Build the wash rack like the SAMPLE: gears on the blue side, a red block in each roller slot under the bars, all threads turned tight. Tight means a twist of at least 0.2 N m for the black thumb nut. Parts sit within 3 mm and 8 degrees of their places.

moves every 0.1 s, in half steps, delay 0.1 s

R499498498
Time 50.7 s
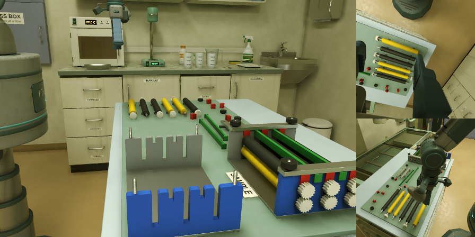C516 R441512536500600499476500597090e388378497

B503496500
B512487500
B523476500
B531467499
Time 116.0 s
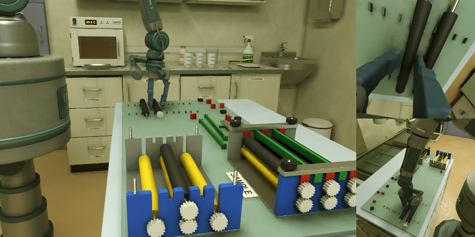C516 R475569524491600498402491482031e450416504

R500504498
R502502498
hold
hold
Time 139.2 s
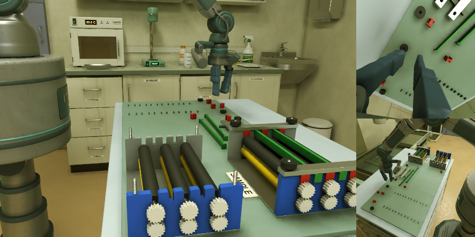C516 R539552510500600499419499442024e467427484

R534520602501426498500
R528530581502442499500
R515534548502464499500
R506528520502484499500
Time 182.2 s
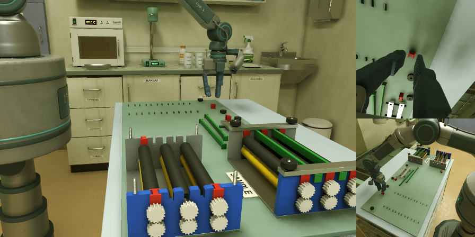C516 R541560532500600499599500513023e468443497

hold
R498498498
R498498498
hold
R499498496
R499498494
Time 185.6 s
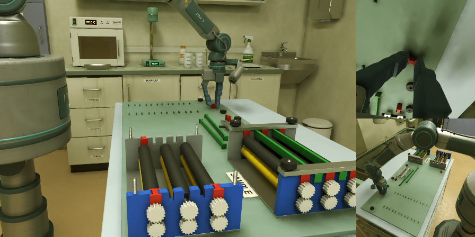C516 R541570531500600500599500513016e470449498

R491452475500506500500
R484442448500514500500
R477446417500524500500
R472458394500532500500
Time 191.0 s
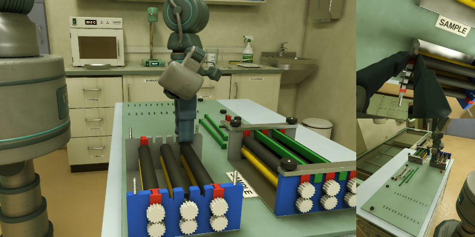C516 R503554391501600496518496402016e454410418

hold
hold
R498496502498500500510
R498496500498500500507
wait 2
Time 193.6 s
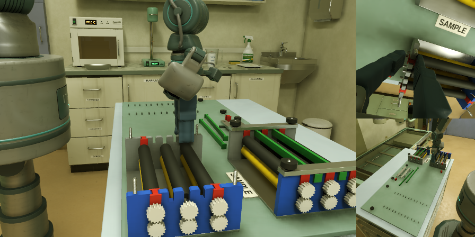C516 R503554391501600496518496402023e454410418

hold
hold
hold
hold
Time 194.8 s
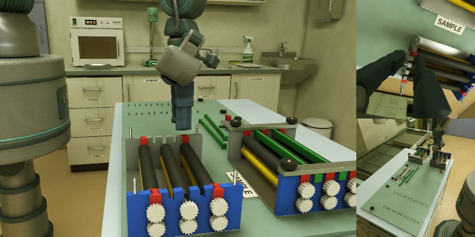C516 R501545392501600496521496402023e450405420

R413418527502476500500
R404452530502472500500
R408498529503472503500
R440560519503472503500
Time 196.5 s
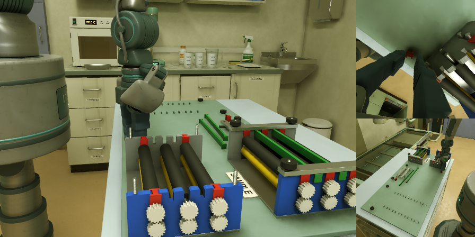C516 R477563400500600500558500419023e450407415

R495530507500498500500
R496526505
R498518503
R496508502
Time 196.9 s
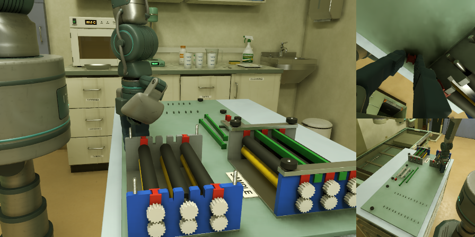C516 R476568400500600500559500419023e453411414

R495502504
hold
hold
R499498502500500500489
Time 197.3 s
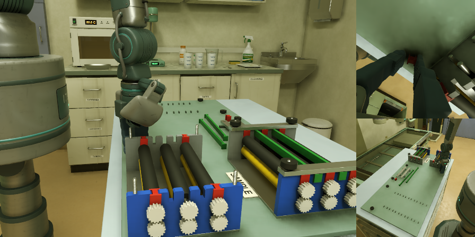C516 R476569401500600500559500419023e453412414

hold
hold
hold
R497496500500500500493
hold
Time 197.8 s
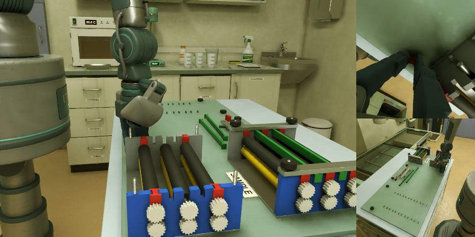C516 R476569401500600500559500419016e454413414

hold
R499498502498500499504
hold
hold
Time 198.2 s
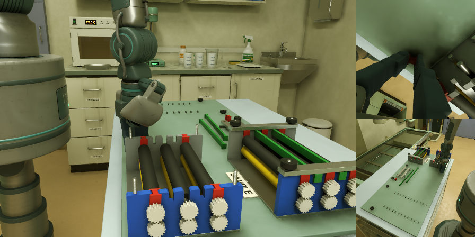C516 R476569401500600500559500419016e454412414

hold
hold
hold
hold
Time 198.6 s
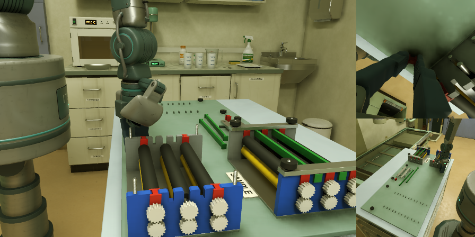C516 R476569401500600500559500419016e454412414

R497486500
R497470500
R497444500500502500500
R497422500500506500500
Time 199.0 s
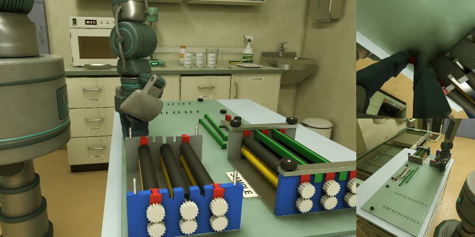C516 R476563401500600500559499419016e450407415

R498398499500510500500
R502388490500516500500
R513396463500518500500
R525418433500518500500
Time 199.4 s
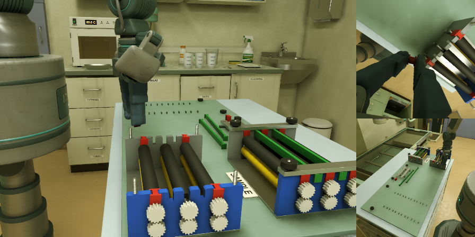C516 R477544399501600499551499414016e441396420

R536452408500518500500
R542482394498518499500
R543502388498516499500
R543506390496516498500
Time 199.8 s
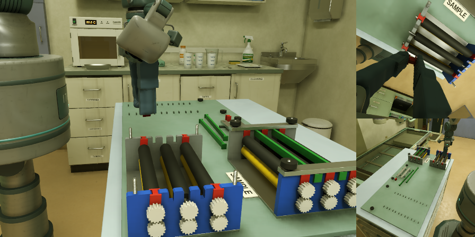C516 R486536375501600500539499408016e437397412

R541506389496518498500
R542506390496518499500
R543510390496518499500
R542514394496516499500
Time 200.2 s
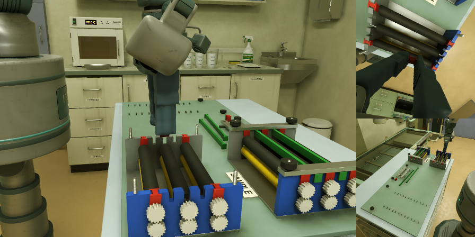C516 R494538354500600499528499404016e441406403

R534524408496514499500
R526534430496512499500
R514534460
R505526485498502498500
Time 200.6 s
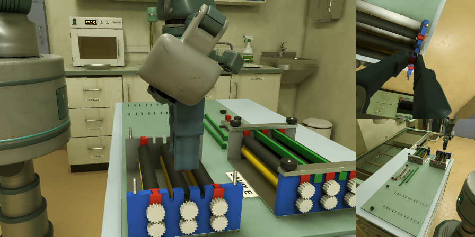C516 R501544336500600497518498402016e445422393

R500512498
hold
R498498502
hold
hold
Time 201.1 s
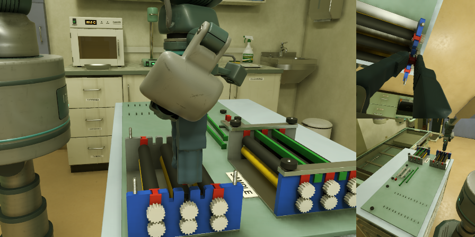C516 R502547335501600497518497402016e446425391

R498502502
R498504502
R496506501
R496504501
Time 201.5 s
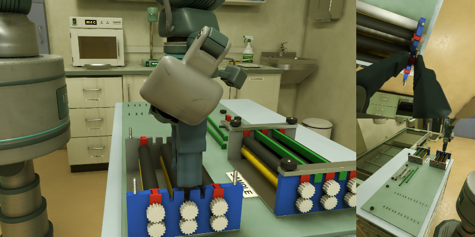C516 R502548335501600497518497402016e446426391

R495504503
R498504502
R498506502
R498508502
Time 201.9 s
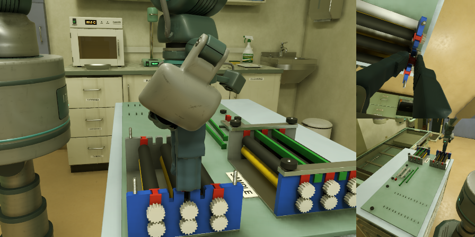C516 R502550335501600497518497402016e447427390

R498506502
R498508500
R498508500
R498508502
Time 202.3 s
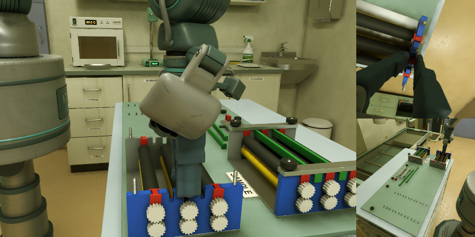C516 R502552335501600497518497402016e447429390

R498508502
R498508502
hold
hold
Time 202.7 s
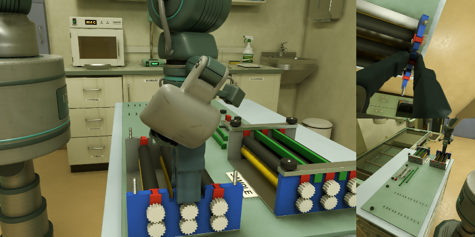C516 R502554335501600497518497402016e447430390

hold
hold
hold
R498496500500500500510
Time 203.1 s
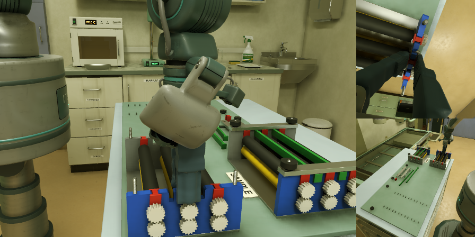C516 R502554335501600497518497402016e448430390

R498496500500500500507
hold
R498498500
hold
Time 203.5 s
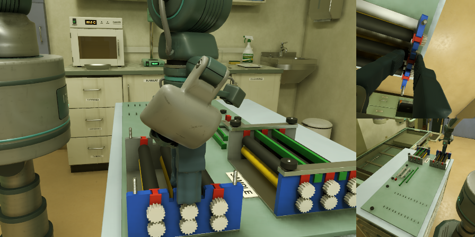C516 R502554335501600497518497402023e448430389

hold
R498496502
hold
hold
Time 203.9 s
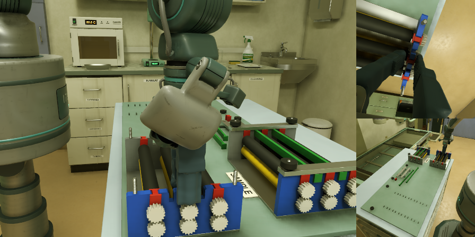C516 R502554335501600497518497402023e448430389

hold
hold
R498494500
R498490500
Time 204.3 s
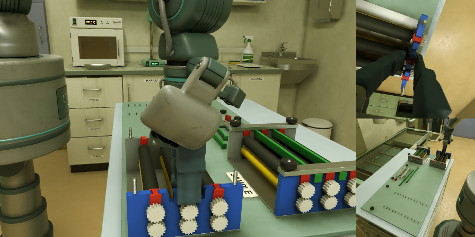C516 R502554335501600497518497402023e448430389

R498480500
R497466504500498500500
R500442512500492500500
R505424531500480500500
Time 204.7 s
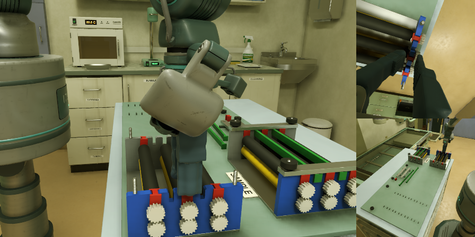C516 R502549335501600497519497402023e447428390

R516432566500460500500
R525458602500440500500
R533484623500430500500
R533500626500430500500
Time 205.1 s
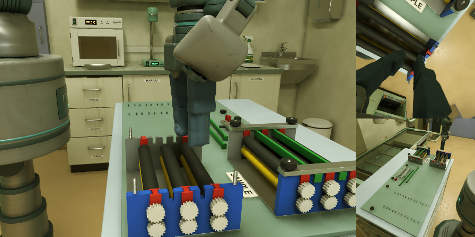C516 R508538354502600497557496418023e447414403

R531508625502430501500
R531508624502430501500
R531506625501430501500
R533506627501430502500
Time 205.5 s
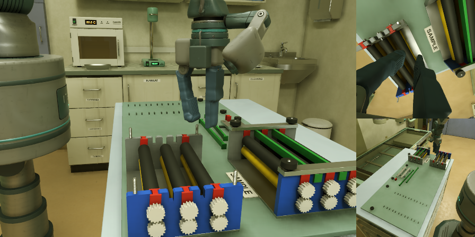C516 R515540381502600498590498457023e452410416

R534506626503430501500
R531508624502430499500
R532508624502430500500
R531506626500430500500
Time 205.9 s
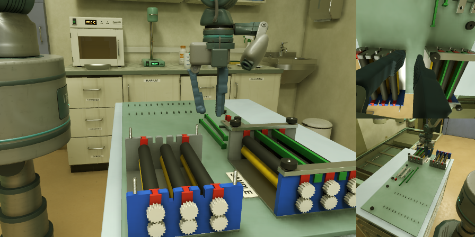C516 R521542404502600499600498502023e456409426

R531506627500430500500
R531506625502430500500
R532506624502430501500
R532506625500430500500
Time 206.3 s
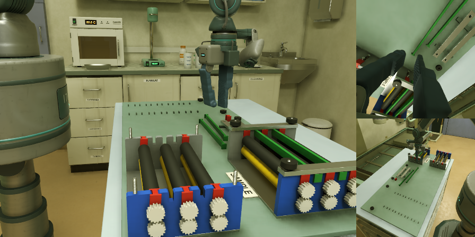C516 R530544434501600500582499558023e462411443

R532506625500430500500
R532508625501430499500
R531508625502430499500
R531508625500430500500
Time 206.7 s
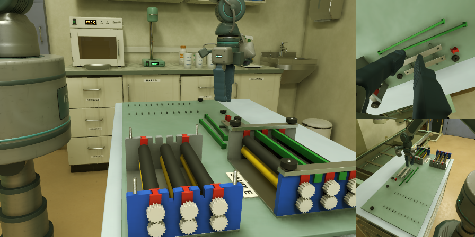C516 R537546461500600500541500591023e467416458

R532512624500430500500
R530524619502432499500
R523542593502440500500
R516558565500452500500
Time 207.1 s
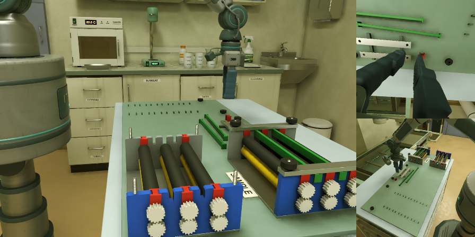C516 R543551483500600500498500600023e470424469

R508552533500472498500
R502536511502488498500
R498514498
hold
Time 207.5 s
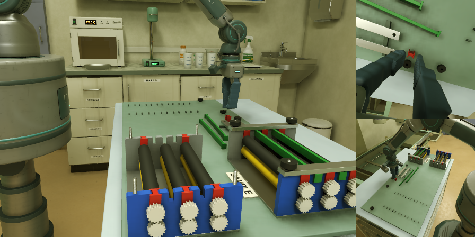C516 R545561489500600500479500598023e473434475

R498498500
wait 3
R498496498
R499496496
hold
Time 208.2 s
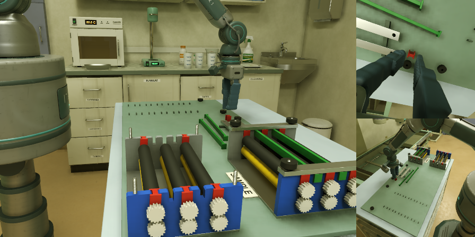C516 R545561489500600500479500598023e473434474

hold
hold
R496506501
R496514501500502500500
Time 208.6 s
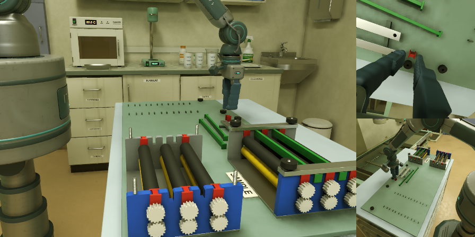C516 R545561489500600500479500598023e474435474

R498526502
R500534502500502500500
R498530502
R496520499
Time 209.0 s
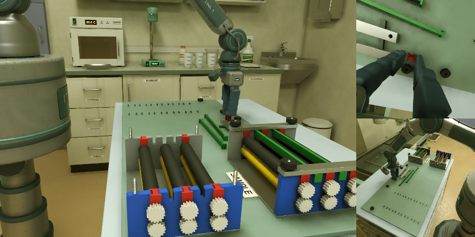C516 R545568489499600500481500598023e475440475

R498506498
R499502496
hold
hold
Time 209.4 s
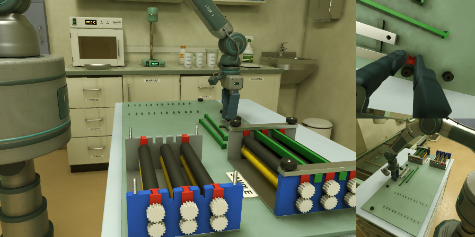C516 R545570489500600500481500598023e476441475

R498496500500500498489
hold
hold
R496498499500500500493
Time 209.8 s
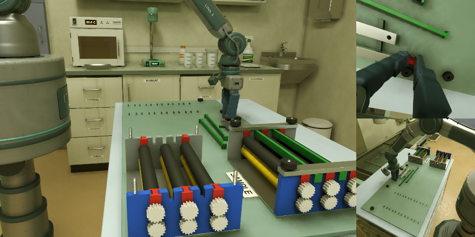C516 R545570489500600500481500598016e475440475

hold
hold
R498496500500500500504
R498486500
R497470495
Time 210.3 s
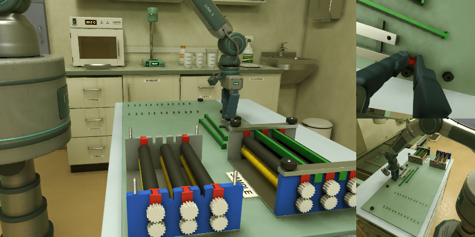C516 R545570489500600500481500598016e475440475

R486452479
R472440454
R456446424
R445458404500502502500
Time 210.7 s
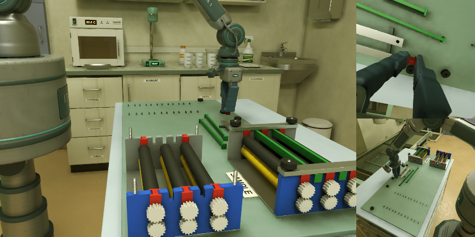C516 R542561484501600500481500598016e473431472

R439470395
R439474391500500502500
R437476391
R437476391
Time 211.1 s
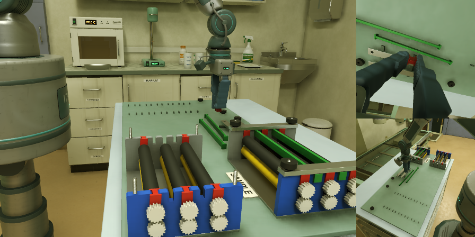C516 R530554463500600501481499598016e467417459

R436476393500502502500
R438474393
R438474392500500500500
R437474392500500500500
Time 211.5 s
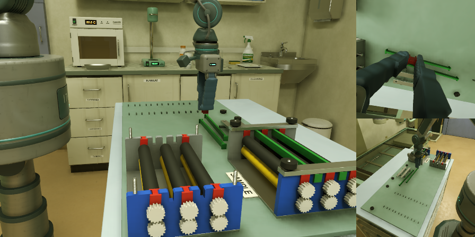C516 R517549440500600502482498598016e460408445

R437476392
R439476392500500502500
R439476392
R439480394
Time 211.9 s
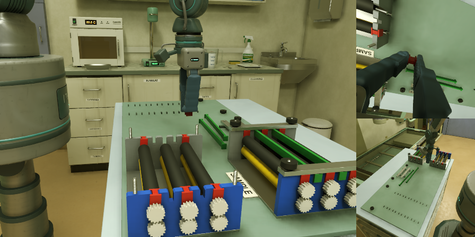C516 R502544413500600503482497598016e449400428

R445494406
R454510423
R473522453
R489524480
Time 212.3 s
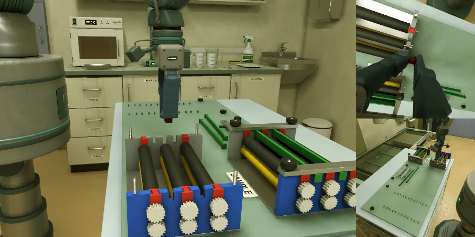C516 R492543396500600504482496598016e445400420

R496514497
R498502502500500500500
hold
hold
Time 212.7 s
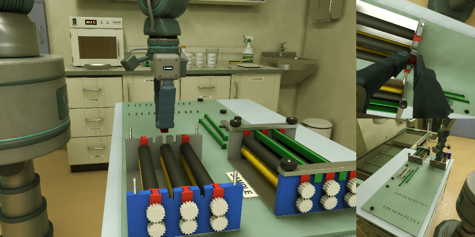C516 R491547394499600503482497598016e446402418

hold
R498498502
hold
R497498504
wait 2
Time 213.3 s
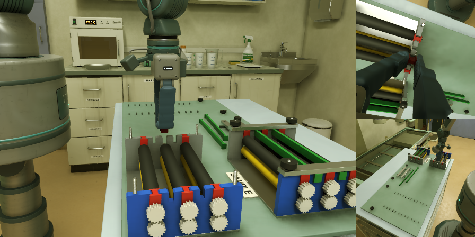C516 R491547394499600503482497598016e446402417

hold
R498498502
R498502502
R498504500
R500504500502500500500
R500504500
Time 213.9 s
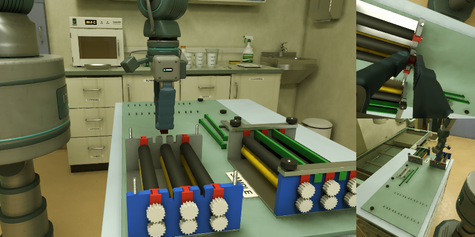C516 R491548394499600503482497598016e447403417

R498504502
R498504502
R498506502
R498508502
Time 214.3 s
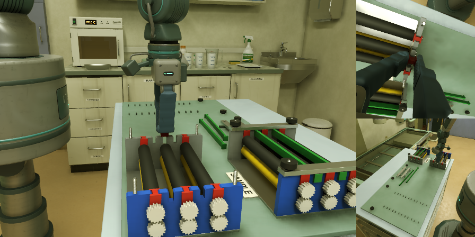C516 R491549394499600504482496598016e447404416

R498508502
R498508502
R498508502
R498508502
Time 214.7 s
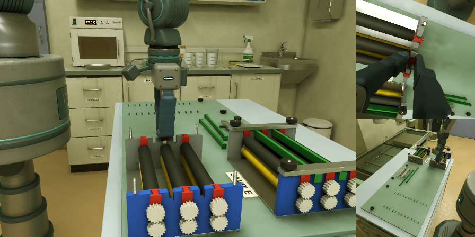C516 R491552394499600504482496598016e449406416

R498506502
R498506502
R498508502
R498506502
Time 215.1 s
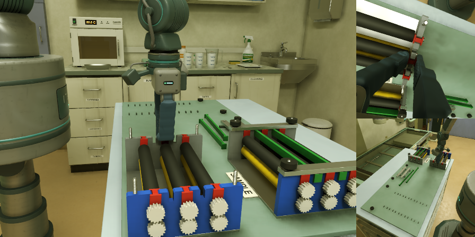C516 R491554394499600504482496598016e449407415

R498502502
hold
hold
R498500502500500500510
